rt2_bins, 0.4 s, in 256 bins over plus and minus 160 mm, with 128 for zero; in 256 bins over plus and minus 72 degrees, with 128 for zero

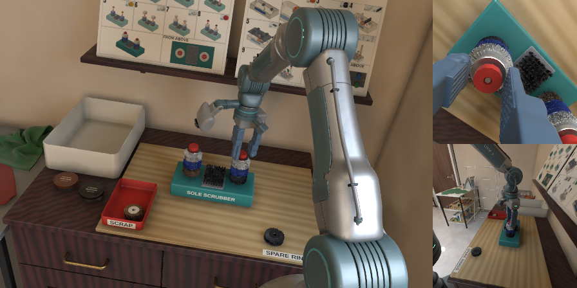R 617 145 172, -1 4 -100, -38 93 4, 37. Camera -409 270 855, 84 -5 -54, 1 -99 11

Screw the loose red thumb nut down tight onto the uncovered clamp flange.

0 121 120 128 128 129 209 150
